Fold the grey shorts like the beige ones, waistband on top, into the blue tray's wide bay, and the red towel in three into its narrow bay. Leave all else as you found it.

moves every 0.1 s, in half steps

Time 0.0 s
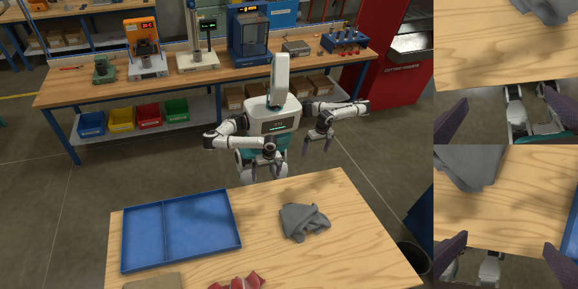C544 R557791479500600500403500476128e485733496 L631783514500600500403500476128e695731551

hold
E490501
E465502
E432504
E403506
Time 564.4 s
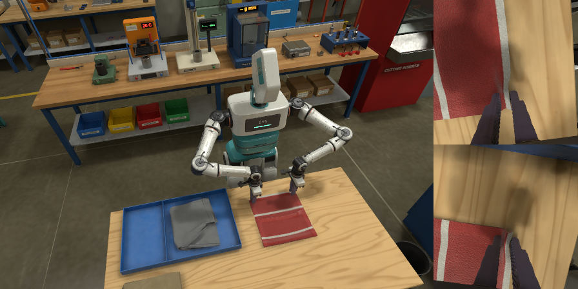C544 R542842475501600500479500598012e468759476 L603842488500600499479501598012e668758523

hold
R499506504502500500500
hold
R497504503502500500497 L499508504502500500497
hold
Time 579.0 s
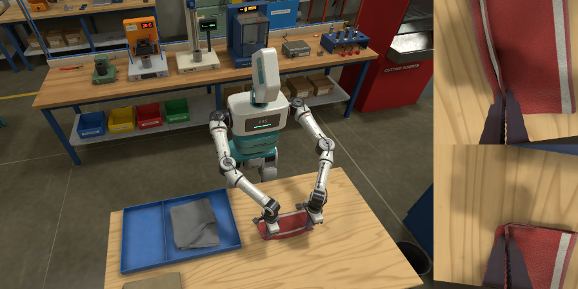C544 R557841418501600496479504598005e504758473 L613841430500600495480505598004e637758502

hold
hold
hold
hold
R500508502
hold
hold
hold
hold
R498510502
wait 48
R499504504 L501504506
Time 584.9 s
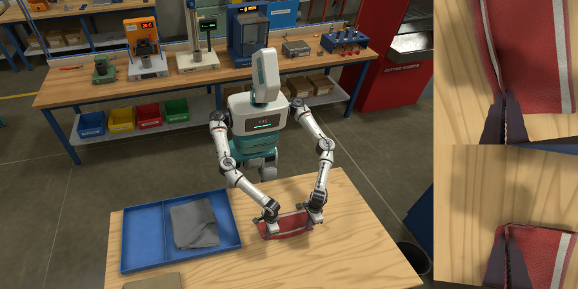C544 R557841418501600496479504598005e504758473 L613841430500600495480505598004e637758502

R497496505 L498496508
R496490507 L499492506
R498486508 L499486506
R499484506 L499482506
R499482504 L499482504
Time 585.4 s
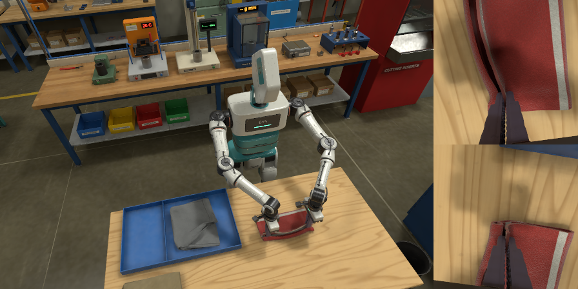C544 R556838419501600497479503598004e502756472 L612838431501600496480504598004e640757503

R499482504 L499484504
R499484504 L499486504
R500490502 L500490502
hold
L500500500
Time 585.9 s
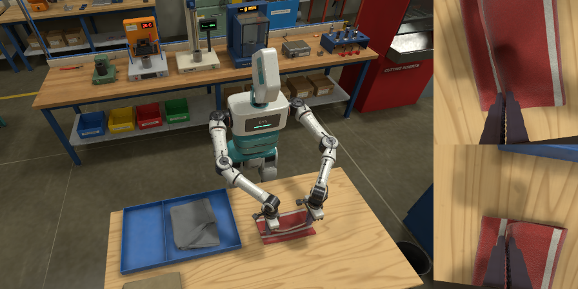C544 R556834420501600497479503598004e500755472 L612834432500600496480504598004e641755503

hold
hold
R501504496 L501504496502500500500
R502508490502500500500 L502506490504498501500
R502508488503502503500 L501508488
R504508489 L502508490502500500500
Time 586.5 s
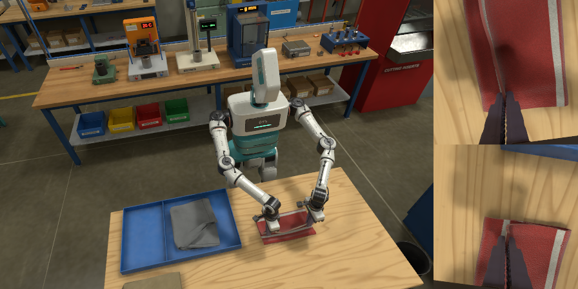C544 R556836418500600498479502598004e504755472 L613835430500600498479502598004e638756501

R504506489502500500500 L502508490504500499500
R502506490502500500500 L502506490
R501504494 L499504494
R500502498 L500502498
hold
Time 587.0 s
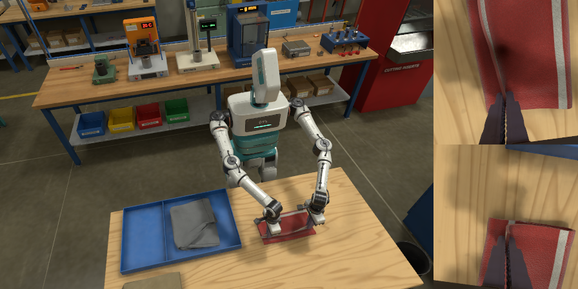C544 R557837416500600500479500598004e510756473 L613837428501600500479500598004e632757500

hold
hold
R501500494500500500505 L501500494500500502505
R502500488498500500513 L502500488498500502513
R502500488496500499500 L502500488
